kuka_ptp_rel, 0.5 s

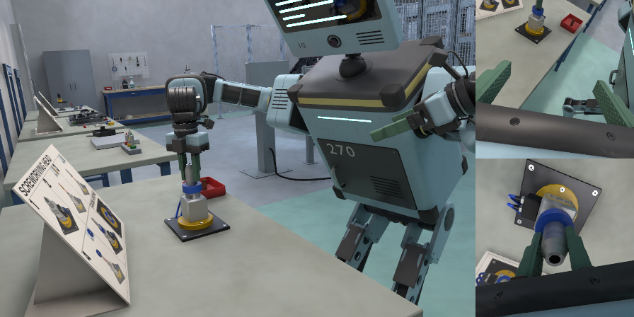R joints -38 133 74 103 -76 87 -149, 512 -250 148, 0 -1 -100, -38 93 0, 29. L joints 53 56 21 137 -55 82 -11, 328 224 296, 15 -89 -42, -97 -21 9, 110. Torso joints 356. Base. Camera 1000 614 432, -59 -77 -24, -78 62 -7

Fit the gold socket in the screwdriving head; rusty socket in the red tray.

R: PTP_REL {A1 -0.23, A2 -0.12, A3 -0.12, A4 -0.11, A5 0.23, A6 -0.33, A7 -0.22}
R: GRIP(65.8)
L: PTP_REL {A1 -0.07, A2 -0.02, A3 0.22, A4 0.06, A5 0.09, A6 0.06, A7 0.04}
